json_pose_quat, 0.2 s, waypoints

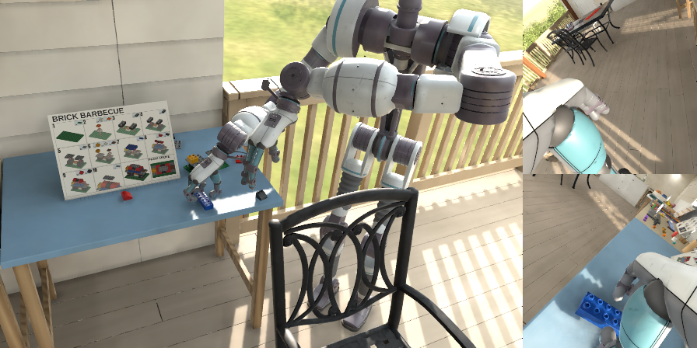R 546 -444 795, 4 -2 -100, 90 -44 5, 28, tips 24 24 133, 24 92 135, 9 54 93. L 682 -127 1126, 0 0 -100, -100 0 0, 119, tips 21 13 152, 30 -130 154, 6 -130 154. Base. Camera 1585 393 1803, -72 -42 -56, -54 84 7
{"right": {"position": [0.546, -0.444, 0.795], "rotation": [0.019, 0.849, 0.528, 0.014], "gripper": 0.028, "thumb": [0.024, 0.024, 0.133], "index": [0.024, 0.092, 0.135], "middle": [0.009, 0.054, 0.093]}, "left": {"position": [0.682, -0.127, 1.126], "rotation": [0.001, -0.707, 0.707, 0.000], "gripper": 0.119, "thumb": [0.021, 0.013, 0.152], "index": [0.030, -0.130, 0.154], "middle": [0.006, -0.130, 0.154]}, "base": [0.000, 0.000, 0.000]}

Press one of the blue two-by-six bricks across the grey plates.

{"right": {"position": [0.546, -0.445, 0.788], "rotation": [0.020, 0.849, 0.529, 0.015], "gripper": 0.029}}
